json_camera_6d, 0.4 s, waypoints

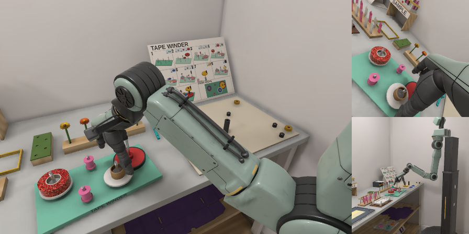R -164 101 537, 0 84 54, -71 -38 59, 81, tips 20 -12 148, 20 124 149, 8 52 94, -13 48 80. Base. Camera 483, 0 -84 -54
{"arm": {"position": [-0.164, 0.101, 0.537], "rotation": [-0.703, 0.383, -0.599, -0.711, -0.382, 0.590], "gripper": 0.081, "thumb": [0.020, -0.012, 0.148], "index": [0.020, 0.124, 0.149], "middle": [0.008, 0.052, 0.094], "ring": [-0.013, 0.048, 0.080]}, "base": [0.000, 0.000, 0.000]}

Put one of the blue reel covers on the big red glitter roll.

{"arm": {"position": [-0.156, 0.088, 0.532], "rotation": [-0.703, 0.383, -0.599, -0.711, -0.382, 0.590], "gripper": 0.072, "thumb": [0.020, -0.004, 0.149], "index": [0.020, 0.117, 0.150], "middle": [0.008, 0.053, 0.090], "ring": [-0.013, 0.048, 0.080]}, "base": [0.000, 0.000, 0.000]}
